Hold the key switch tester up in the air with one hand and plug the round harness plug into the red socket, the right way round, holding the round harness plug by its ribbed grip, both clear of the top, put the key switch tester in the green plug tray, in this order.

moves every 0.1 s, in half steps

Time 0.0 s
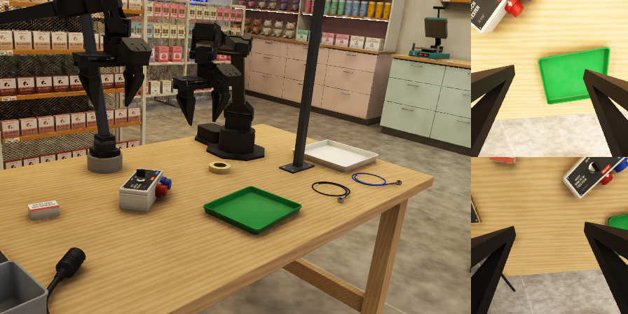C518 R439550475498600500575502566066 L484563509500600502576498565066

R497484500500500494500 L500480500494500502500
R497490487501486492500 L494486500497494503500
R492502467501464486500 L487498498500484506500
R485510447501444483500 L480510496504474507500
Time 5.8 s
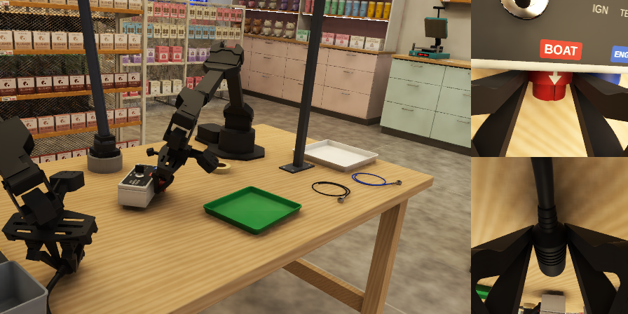C518 R432612423514593533402509517028 L459608512469593519504481598036

R515428505484500485500 L485388492479514521500
R514424507481500482500 L483398493473518529500
R512422508478500482500 L483406496472520535500
R512420508478500482500 L485416498471522539500
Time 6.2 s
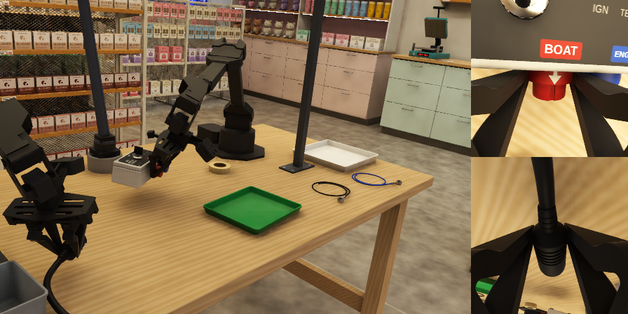C518 R433605423519595526403515517029 L456598512460590516516490598036

R511420512478500482500 L483420499471522539500
R506424522484502482500 L482420497469522541500
R502428533490502482500 L480418499469522541500
R497432545495502486500 L482416500469524541500
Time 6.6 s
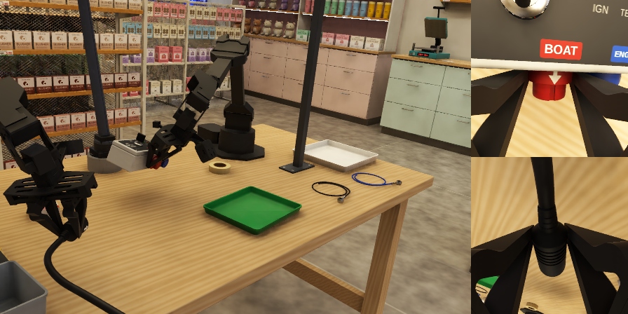C518 R434597426525595518404522516029 L453593513445583513531506595036

R495436555499504487500 L481418503470524542500
R496440562502504487500 L481418503470524542500
R499444565502504487500 L481422503472522541500
R500446567504504489500 L481430503473522539500
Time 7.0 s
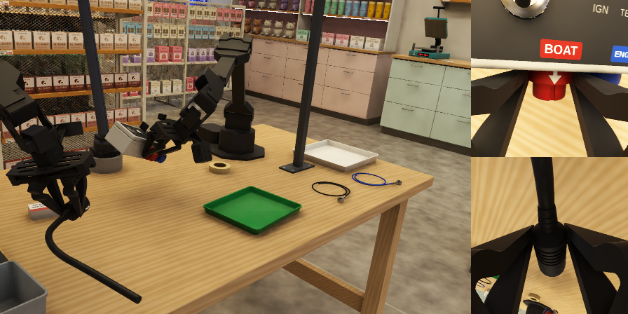C518 R432591434529594519405525518029 L450588514432572513542525587036

R503446567504504489500 L480438502475522541500
R504448568504504489500 L480434499473524542500
R504448568504504489500 L479432494473524542500
R504450568504504489500 L480438496473524542500
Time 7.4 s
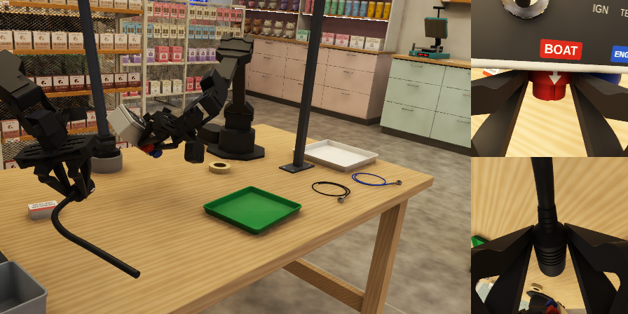C518 R431587444531593521406527522029 L447582515421559515547544577036

R503452570504504486500 L480442496472524541500
R500452572504504486500 L482444497472524541500
R500454575505504488500 L485446498475524541500
R501454577504504489500 L484446500475524541500
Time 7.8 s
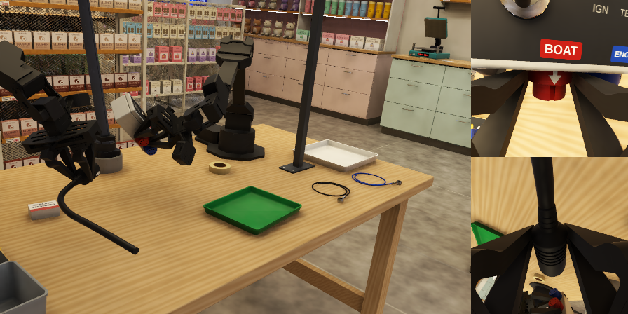C518 R431583455535591523408529525029 L444578517413545522547562563036

R502458575504504489500 L484444500475524541500
R504460574505504488500 L483444502475526541500
R501462571505504488500 L483444502475526541500
R500462569505504488500 L483446505475526541500
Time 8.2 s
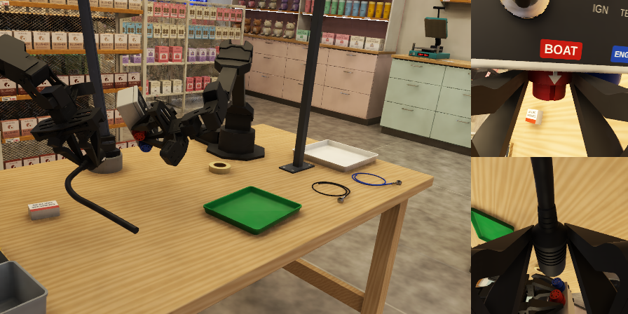C518 R431579466538589525409531528029 L442574518410530530542577548036

R500462572505504488500 L481446506475526541500
R498464576 L478448509473528542500
R499468578504502489500 L474450510473528542500
R499470578505502488500 L472452511473528542500
